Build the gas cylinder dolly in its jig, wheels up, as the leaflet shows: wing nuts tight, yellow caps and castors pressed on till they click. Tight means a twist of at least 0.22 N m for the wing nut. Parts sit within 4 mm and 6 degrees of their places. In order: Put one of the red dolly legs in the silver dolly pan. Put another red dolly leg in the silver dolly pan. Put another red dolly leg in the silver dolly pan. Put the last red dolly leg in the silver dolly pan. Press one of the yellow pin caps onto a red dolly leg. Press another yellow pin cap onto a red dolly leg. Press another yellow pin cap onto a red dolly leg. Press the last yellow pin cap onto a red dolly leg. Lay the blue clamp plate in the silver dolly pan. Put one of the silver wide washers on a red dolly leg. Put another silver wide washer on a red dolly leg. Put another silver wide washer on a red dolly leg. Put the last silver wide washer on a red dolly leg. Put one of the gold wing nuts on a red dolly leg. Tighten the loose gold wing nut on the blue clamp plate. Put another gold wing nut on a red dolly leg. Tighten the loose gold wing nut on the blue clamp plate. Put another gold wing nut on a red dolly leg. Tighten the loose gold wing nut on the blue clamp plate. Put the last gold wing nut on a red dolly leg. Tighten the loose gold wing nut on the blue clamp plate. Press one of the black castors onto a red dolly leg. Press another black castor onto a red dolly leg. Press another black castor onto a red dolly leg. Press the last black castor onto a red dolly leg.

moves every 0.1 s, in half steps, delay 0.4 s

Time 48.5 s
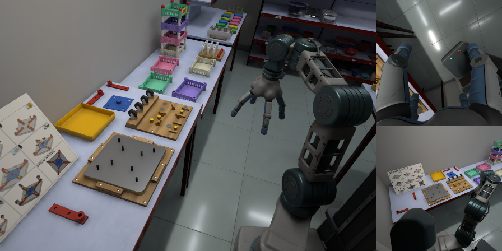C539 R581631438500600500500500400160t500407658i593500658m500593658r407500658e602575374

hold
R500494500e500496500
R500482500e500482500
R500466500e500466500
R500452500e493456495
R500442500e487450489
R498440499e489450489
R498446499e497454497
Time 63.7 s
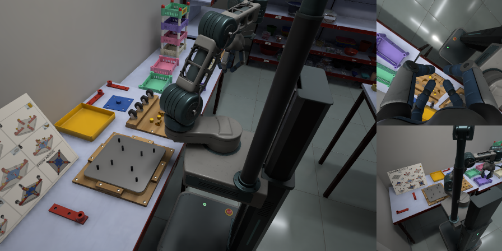C539 R557617504500600499457499410027t500476655i523500654m500522654r478500654e532561452

hold
R500500500500502500500
R495500502
R487504506497506501500
R475510509495510502500
R464516516492514503500
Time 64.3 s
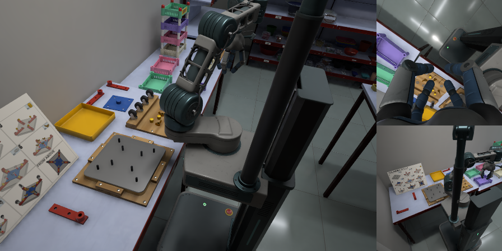C539 R557617504500600499457499410041t500470657i530500657m500530658r470500658e532561452

R450522517490518505500
R437526518488524504500
R423532515485528500500
R409536512481532499500
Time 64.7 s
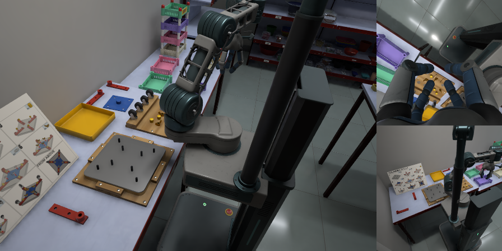C539 R554618505499600498453497412041t500470657i530500657m500530658r470500658e531561453

R399542506478536496500
R387544499475540492500
R377548484474542485500
R371550469470546478500
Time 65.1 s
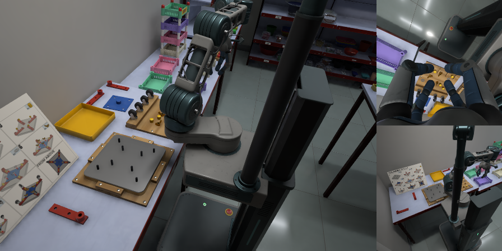C539 R542624508496599489440489421041t500470657i530500657m500530658r470500658e527562456

R365552449469546469500
R366552430471548459500
R370552410474548447500
R379550392480546436500e414516490
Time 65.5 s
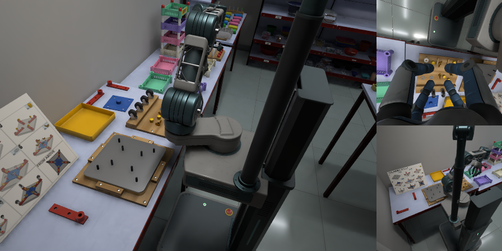C539 R519633507496596473419481444041t500470657i530500657m500530658r470500658e518563460

R392546380489542429500e412516478
R405538375501536427500e414514466
R417530377512528432500
R425522391523518442500e422498448
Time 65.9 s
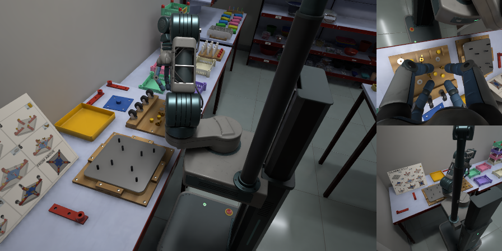C539 R492644492511587452403500478041t500470657i530500657m500530658r470500658e503566460

R428518405530510456500e435498442
R428514420534502473500e446494440
R427510428536496484500e453490439
R428508431537494493500e466486439
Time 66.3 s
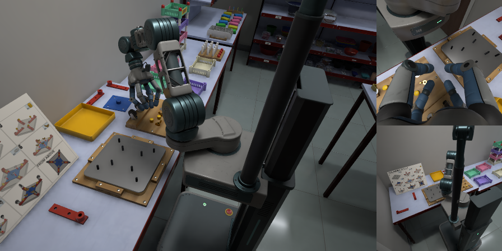C539 R472651467539574445412548503041t500470657i530500657m500530658r470500658e485569454

R432506428537494499500e475488439
R437504424535492505500e482488437
R445504421534492507500e488488437
R450502418532494511500e494488438
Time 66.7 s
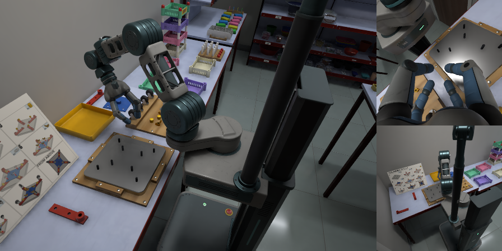C539 R458654449555574461426565519041t500470657i530500657m500530658r470500658e473568441

R460502416529494514500e500490440
R467500414526494515500e506490442
R472500414523492518500e512490449
R475498415518488520500e516490453
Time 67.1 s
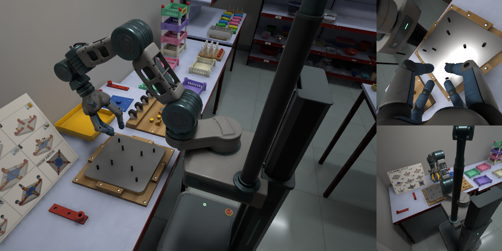C539 R444656434556582485425557532041t500470657i530500657m500530658r470500658e468565428

R478494414511482521500e520490459
R479490412504476523500e522490466
R479488410498468523500e524490473
R482486409491462522500e525490480
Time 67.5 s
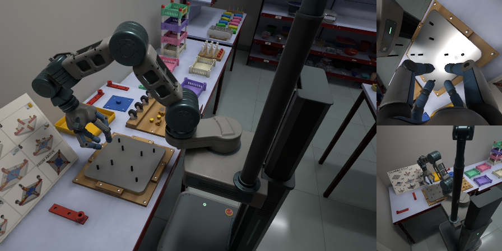C539 R437656417547588504418542538041t500470657i530500657m500530658r470500658e469563416

R486484409486458520500e525492486
R492482411483456517500e523492490
R497480413483456515500e522492494
R502480417483458515500e520494497
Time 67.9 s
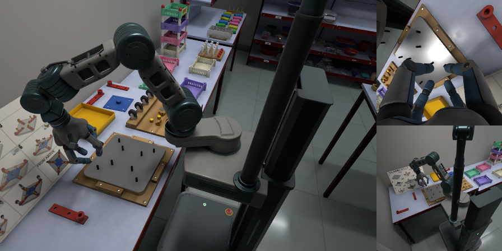C539 R432655399531594515407527525041t500470657i530500657m500530658r470500658e473562409

R506480425484462513500e520494499
R511480433485466511500e519494501
R513480440488470508500e517496500
R513484449489476506500e513498501
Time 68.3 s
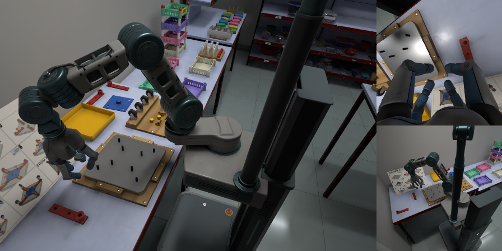C539 R430651380514598513401515493041t500470657i530500657m500530658r470500658e478560406

R512486459491480505500e510498502
R509490471494486504500
R508492480495490502500
R504496489
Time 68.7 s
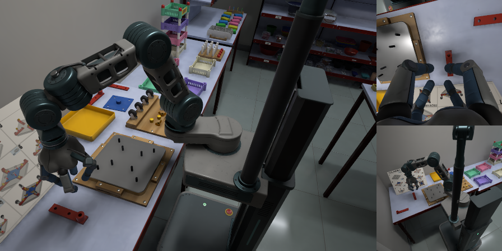C539 R431647366504600505406505467041t500470657i530500657m500530658r470500658e482559405

R501500496497498501500
hold
R499500502500500500500
hold
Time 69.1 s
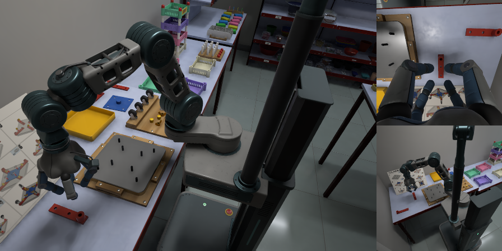C539 R433645359500600501410501457041t500470657i530500657m500530658r470500658e484559405

hold
R502514501
R502532501
R500550500
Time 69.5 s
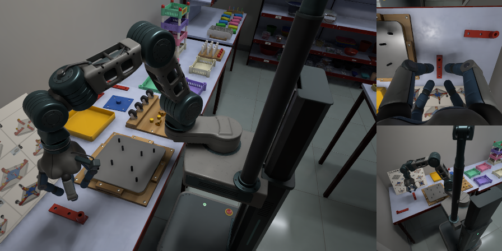C539 R433645358500600500410500456041t500470657i530500657m500530658r470500658e484558406

R497558501
R499564502
R502562501
R502558501
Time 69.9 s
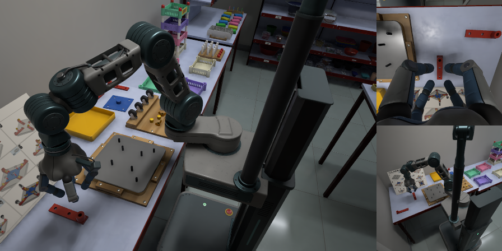C539 R434648358500600500410500456041t500470657i530500657m500530658r470500658e483559405

R500550500
R499532502
R502512501
hold
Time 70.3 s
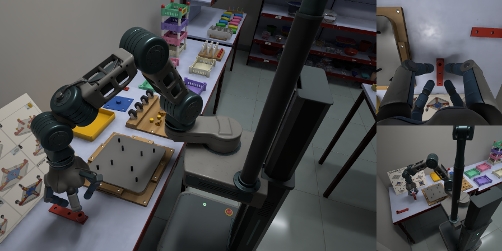C539 R433661358500600500410500456041t500470657i530500657m500530658r470500658e480562402

hold
R500500500
R498504499
R498518499
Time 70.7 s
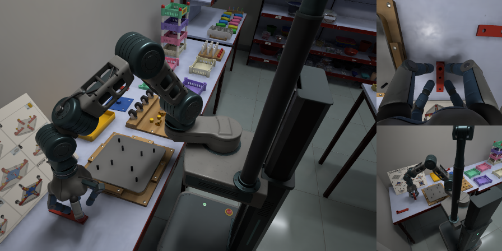C539 R433668359500600500410500456041t500470657i530500657m500530658r470500658e478564400

R496534499
R496546499
R496548499
R498538499
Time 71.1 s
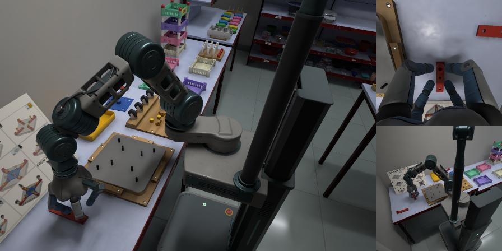C539 R433669358500600500410500456041t500470657i530500657m500530658r470500658e478564400

R499522502
R501510503
hold
hold
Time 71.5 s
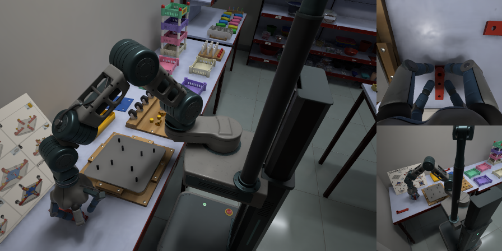C539 R433678358500600500410500456041t500470657i530500657m500530658r470500658e475567397

hold
Rt500504501i495500500m500495500r505500500
hold
Rt500504500i495500500m500494500r506500500
Rt500506500i495500500m500494500r506500500
